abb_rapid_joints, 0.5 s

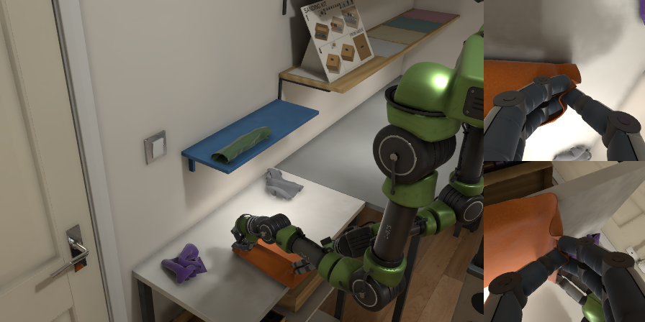R joints -61 -12 99 -43 -77 -10, 392 94 71, 66 51 -56, -26 85 46, 0, tips 0 -5 146, 12 3 147, -12 3 147. L joints -9 -3 93 -6 -23 -157, 597 122 74, 43 -23 -87, 90 12 42, 0, tips 0 5 146, 12 -3 147, -12 -5 148. Torso joints 715. Camera -189 1071 1093, 55 -67 -50, -76 -64 1
T_ROB_R: MoveAbsJ [-61.1,-12.0,99.2,-43.2,-77.1,-9.8], vmax, fine, tool0;
T_ROB_R: g_MoveTo 0.0;
T_ROB_R: Set_thumb [0.0,-4.8,145.8];
T_ROB_R: Set_index [11.5,2.6,147.2];
T_ROB_R: Set_middle [-11.5,3.1,147.1];
T_ROB_L: MoveAbsJ [-8.9,-3.0,92.6,-5.6,-23.3,-157.5], vmax, fine, tool0;
T_ROB_L: g_MoveTo 0.0;
T_ROB_L: Set_thumb [0.0,5.3,145.8];
T_ROB_L: Set_index [11.5,-3.1,147.0];
T_ROB_L: Set_middle [-11.5,-5.2,147.8];
Set_torso [714.6];

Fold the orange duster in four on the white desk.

T_ROB_R: MoveAbsJ [-55.8,-18.2,102.2,-44.3,-73.2,-9.4], vmax, fine, tool0;
T_ROB_R: Set_thumb [0.0,7.9,139.2];
T_ROB_R: Set_index [11.5,-8.1,142.1];
T_ROB_R: Set_middle [-11.5,-6.9,142.3];
T_ROB_L: MoveAbsJ [-18.5,-0.1,87.6,-23.7,-22.1,-145.8], vmax, fine, tool0;
T_ROB_L: Set_thumb [0.0,-7.3,139.7];
T_ROB_L: Set_index [11.5,6.7,142.4];
T_ROB_L: Set_middle [-11.5,6.5,142.6];
